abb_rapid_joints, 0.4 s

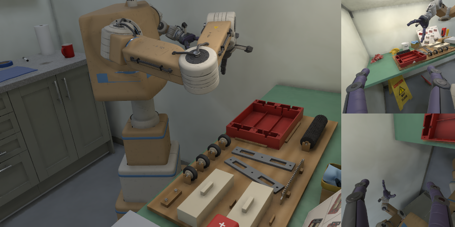R joints 77 37 -62 120 -52 1 -74, 372 0 1115, 13 85 -50, -37 -43 -82, 126, tips 0 -74 146, 0 74 147. L joints -42 31 68 138 -63 34 137, 259 324 1080, 68 -72 -18, -74 -66 -15, 126, tips 0 75 146, 0 -74 147. Torso joints 528. Base. Camera 293 -1115 1409, -14 89 -43, 99 11 -9
T_ROB_R: MoveAbsJ [76.9,37.4,-61.9,119.7,-52.4,1.1,-73.5], vmax, fine, tool0;
T_ROB_R: g_MoveTo 126.1;
T_ROB_R: Set_thumb [0.0,-74.4,146.1];
T_ROB_R: Set_index [0.0,73.7,146.7];
T_ROB_L: MoveAbsJ [-42.2,30.8,67.5,138.3,-63.3,34.5,137.2], vmax, fine, tool0;
T_ROB_L: g_MoveTo 126.1;
T_ROB_L: Set_thumb [0.0,74.6,146.0];
T_ROB_L: Set_index [0.0,-74.1,146.5];
Set_torso [527.5];
Set_base [0.0,0.0,0.0];

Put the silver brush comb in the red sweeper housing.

T_ROB_R: MoveAbsJ [82.6,40.7,-73.3,106.8,-53.6,10.1,-31.4], vmax, fine, tool0;
T_ROB_L: MoveAbsJ [-42.2,30.8,67.5,138.2,-63.3,34.5,137.0], vmax, fine, tool0;
Set_base [0.1,0.1,0.0];
